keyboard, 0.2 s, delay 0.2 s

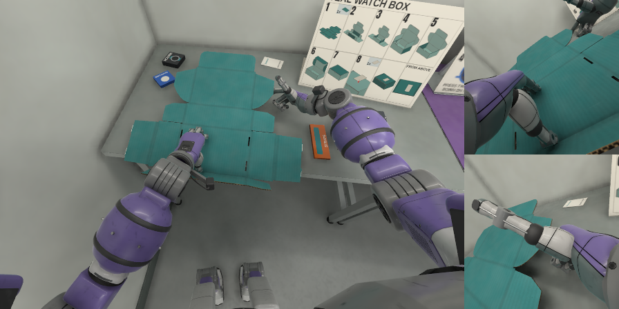R 123 497 472, -84 54 -9, -4 11 99, 41, tips 123 19 41, 29 110 121, 5 40 64, -10 37 59. L -94 516 302, 5 96 29, -11 29 -95, 95, tips 16 5 123, 21 -104 125, 4 -106 126, -13 -107 121. Base. Head -6 60. Camera 1389, 0 87 50, 100 0 0

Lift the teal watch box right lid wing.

R> x1 L> f1 w1 middle 0 -1 0
